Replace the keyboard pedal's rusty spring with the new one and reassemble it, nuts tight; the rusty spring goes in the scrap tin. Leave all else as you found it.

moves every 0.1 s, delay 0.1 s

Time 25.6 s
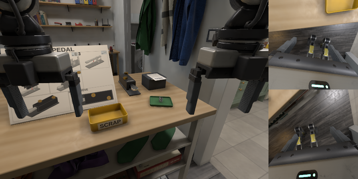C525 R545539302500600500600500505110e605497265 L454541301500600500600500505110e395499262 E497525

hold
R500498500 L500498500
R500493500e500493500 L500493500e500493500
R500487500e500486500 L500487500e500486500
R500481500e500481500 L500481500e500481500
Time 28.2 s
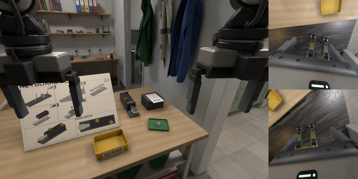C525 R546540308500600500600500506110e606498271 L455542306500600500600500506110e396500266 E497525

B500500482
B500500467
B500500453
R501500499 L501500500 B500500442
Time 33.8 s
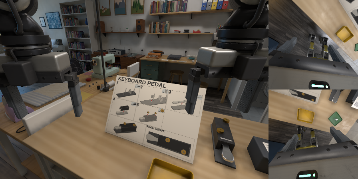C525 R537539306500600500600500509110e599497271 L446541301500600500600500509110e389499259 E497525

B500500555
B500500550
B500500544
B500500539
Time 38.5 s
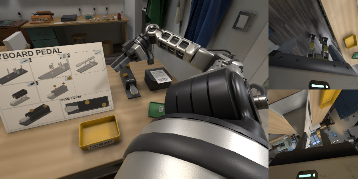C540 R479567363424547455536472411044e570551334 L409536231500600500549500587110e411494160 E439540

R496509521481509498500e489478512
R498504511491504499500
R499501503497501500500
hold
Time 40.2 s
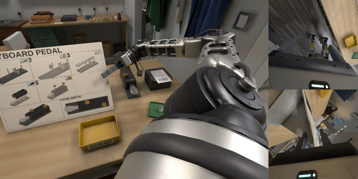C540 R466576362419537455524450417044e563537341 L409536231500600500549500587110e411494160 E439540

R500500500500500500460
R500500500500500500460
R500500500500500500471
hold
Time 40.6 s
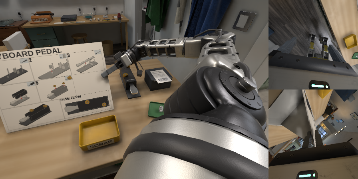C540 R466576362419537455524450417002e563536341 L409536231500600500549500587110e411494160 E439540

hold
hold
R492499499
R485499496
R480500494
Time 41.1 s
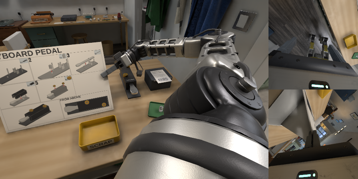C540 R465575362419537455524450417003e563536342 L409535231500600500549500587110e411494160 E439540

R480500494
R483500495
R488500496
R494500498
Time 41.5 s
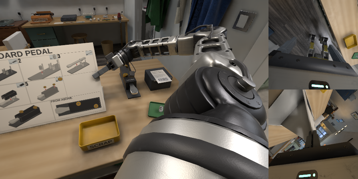C540 R457575359418536455524450417003e558534344 L409536231500600500549500587110e411494160 E439540

R498500499500500500531
R500500500
hold
hold
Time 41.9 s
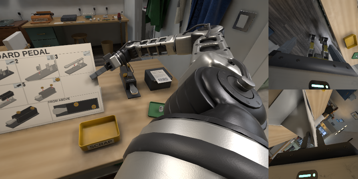C540 R455575359418536455524450417033e557533345 L409535231500600500549500587110e411494160 E439540

R501499501
R507497504
R514494508
R519492511
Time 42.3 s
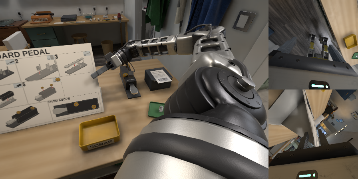C540 R457575360418536455524450417034e557534345 L409536231500600500549500587110e411494160 E439540

R521491511
R517492509
R512495506
R505497503
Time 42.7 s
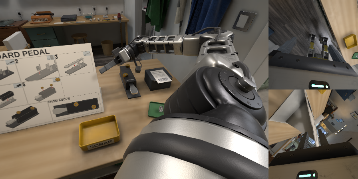C540 R465571364418536455524450417034e562536342 L409535231500600500549500587110e411494160 E439540

hold
R500500500
hold
R501501501499501498500
R503503504494505490500
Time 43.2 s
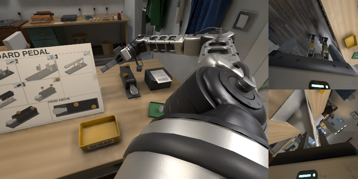C540 R466571365418537455523450417034e563536342 L409536231500600500549500587110e411494160 E439540

R506506508489509481500
R509509512484514474500
R510511515482518469504
R511512516482522468500
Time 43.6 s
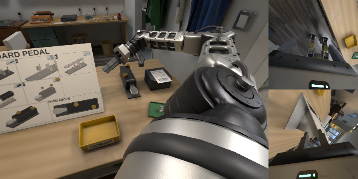C540 R469574369425552459493433426035e562535342 L409536231500600500549500587110e411494160 E439540

R512512516483525468500
R513511515484527469500
R512510516486529470500
R512510516488531471500
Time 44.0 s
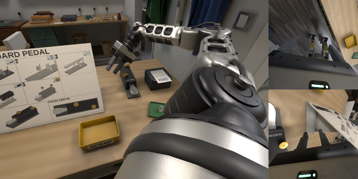C540 R474578375442575469438434457038e559533344 L409535231500600500549500587110e411494160 E439540

R513511516490532472500
R513510516493534473500
R513510516495535475500
R513509516497536476500
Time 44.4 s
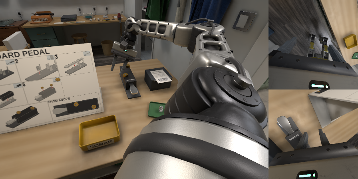C540 R479583382464591481407464504038e555532346 L409535231500600500549500587110e411494160 E439540

R514509516499537477500
R513508516502538479500
R513508515504536481500
R511506512504529485500
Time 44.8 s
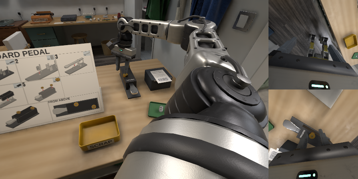C540 R485587389488599494416493554038e549530348 L409536231500600500549500587110e411494160 E439540

R507504509504521490500
R503502505503511495500
hold
hold
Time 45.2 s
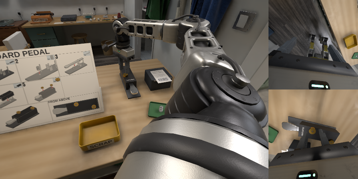C540 R488588393500600500433500574038e545529349 L409536231500600500549500587110e411494160 E439540

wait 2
R503508500
R505516499
R505519499
R502517500
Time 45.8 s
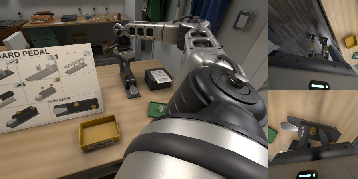C540 R489592392500600500432500574038e547530349 L409535231500600500549500587110e411494160 E439540

R500510500
hold
hold
R500500500500500500476
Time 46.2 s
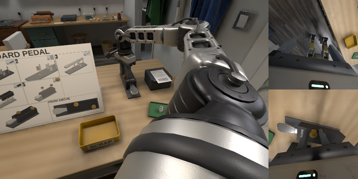C540 R489596392500600500432500574038e546531349 L409536231500600500549500587110e411494160 E439540

hold
hold
hold
hold
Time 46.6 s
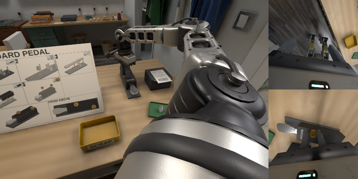C540 R489596392500600500432500574024e546531349 L409536231500600500549500587110e411494160 E439540

hold
R500500500500478500500e499497499
R500500500500456500500
R500500500500448500500
R500500500500448500500
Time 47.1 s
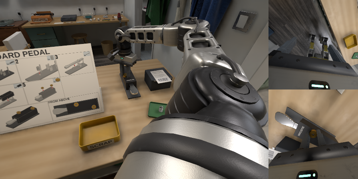C540 R489596392500600500409500540024e546530349 L409536231500600500549500587110e411494160 E439540

R500500500500447500500
R500500500500447500500
R500500500500447500500
R500500500500447500500
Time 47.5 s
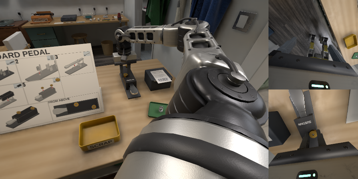C540 R489596392500600500407500464024e546531349 L409536231500600500549500587110e411494160 E439540

R500500500500447500500e499497500 Le500500501
R500500500500447500500
R500500500500447500500
R500500500500447500500
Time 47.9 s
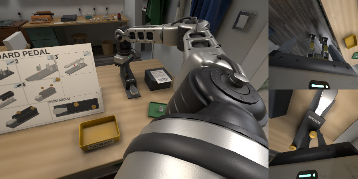C540 R489596392500600500459500409024e546530349 L409536231500600500549500587110e411494160 E439540

R500500500500447500500
R500500500500447500500
R500500500500447500500
R501500500500447500500
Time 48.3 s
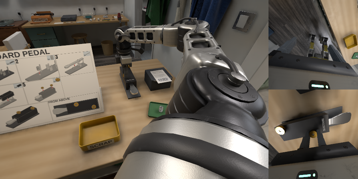C540 R489596392500600500536500407024e546531349 L409536231500600500549500587110e411494160 E439540

R501500500500447500500e501498499
R501500500500447500500
R500500500500447500500
R501500500500447500500
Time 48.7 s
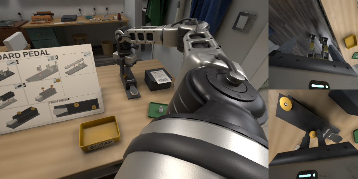C540 R489597392500600500591500459024e546531349 L409536231500600500549500587110e411494160 E439540

R501500500500447500500
R501500500500447500500
R501500500500447500500
R501500500500450500511
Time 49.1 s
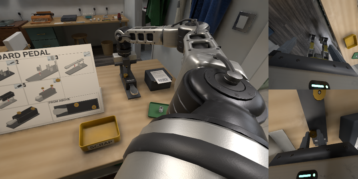C540 R489597392500600500593500536024e546531349 L409536231500600500549500587110e411494160 E439540

R501500500500469500500
R500500500500489500500
hold
R499500500500504500500
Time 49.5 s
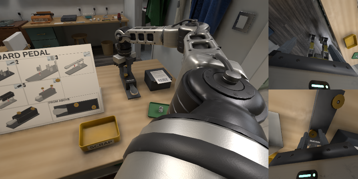C540 R489597392500600500573500568035e546532349 L409536231500600500549500587110e410494160 E439540

R500500500500523500500e500496500 Le501500500
R500500500500543500500
R499499500500554501500
R500500500500556500500
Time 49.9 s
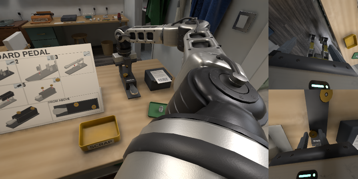C540 R489596392500600500595500531035e546530349 L409536231500600500549500587110e411494160 E439540

R500500500500556500500
R500500500500556500500
R500500500500556500500
R500500500500556500500
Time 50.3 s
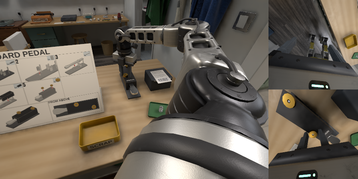C540 R489596392500600500581500442035e546531349 L409536231500600500549500587110e411494160 E439540

R500500500500555500500e500497500 Le500501500
R500500500500555500500
R499499500500556500500
R500501500500556500500
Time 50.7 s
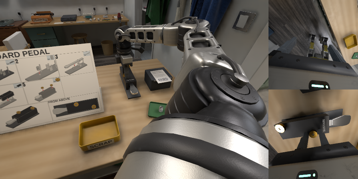C540 R489596392500600500523500403035e546530349 L409536231500600500549500587110e411494160 E439540

R500500501500556500500
R501500500500556500500
R500500500500556500500
R500500500500556500500
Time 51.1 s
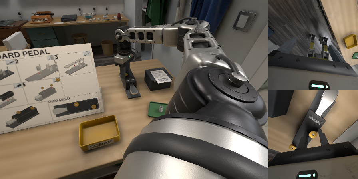C540 R489596392500600500444500417035e546531349 L409536231500600500549500587110e411494160 E439540

R500500500500556500500e500498499
R500500500500555500500
R500500500500555500500
R500500500500556500500
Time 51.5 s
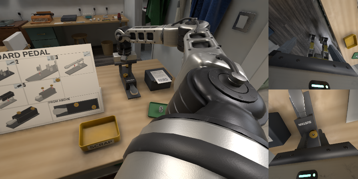C540 R489596392500600500401500485035e546531349 L409536231500600500549500587110e411494160 E439540

R500500500500556500500
R500500500500556500500
R500500500500556500500e499497500 Le501500500
R500500500500556500500
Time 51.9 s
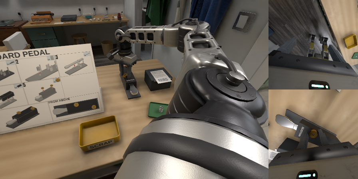C540 R489596392500600500423500563035e546531349 L409536231500600500549500587110e411494160 E439540

R499499500500555500500
R500500499499555500500
R500500500499556500500
R501501500500553500500
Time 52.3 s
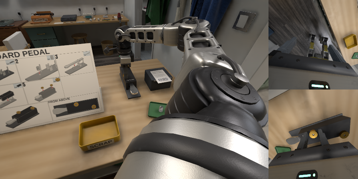C540 R489596392500600500494500600035e546530349 L409536231500600500549500587110e411493160 E439540

R500500500500533500500
R500500500500512500500
hold
R500500500500500500481
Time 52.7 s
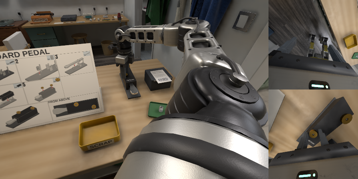C540 R489596392500600500533500594035e546530349 L409536231500600500549500587110e411494160 E439540

hold
hold
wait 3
R500500500500477500500
R500500500500453500500
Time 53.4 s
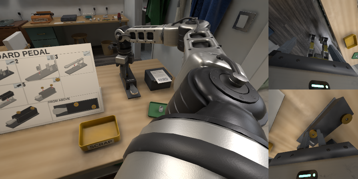C540 R489596392500600500533500594025e546530349 L409536231500600500549500587110e411494160 E439540

R500500500500444500500e499498499
R500500500500445500500
R500500500500445500500
R500500500500444500500
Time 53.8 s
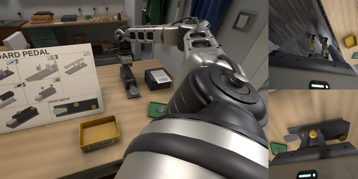C540 R489596392500600500461500592025e546530349 L409536231500600500549500587110e411494160 E439540

R500500500500444500500
R500500500500444500500
R500500500500444500500
R500500500500444500500e500498499
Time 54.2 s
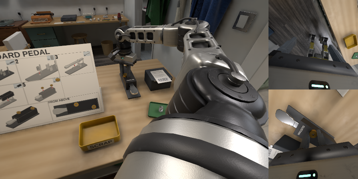C540 R489596392500600500406500533025e546531349 L409536231500600500549500587110e411494160 E439540

R500500500500444500500
R500500500500444500500
R500500500500444500500
R501500500500444500500
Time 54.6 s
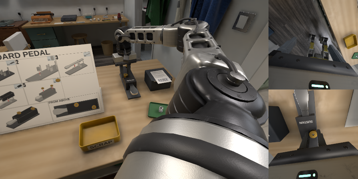C540 R489596392500600500412500453025e546531349 L409536231500600500549500587110e411494160 E439540

R501500500500444500500
R501500500500445500500
R501500500500445500500e501497500 Le501500500
R501500500500444500490
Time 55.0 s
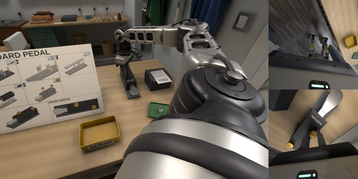C540 R489596392500600500475500403024e546531349 L409536231500600500549500587110e411494160 E439540

R501500500500444500500
R501500500500444500500
R501500500500444500500
R501500500500444500500
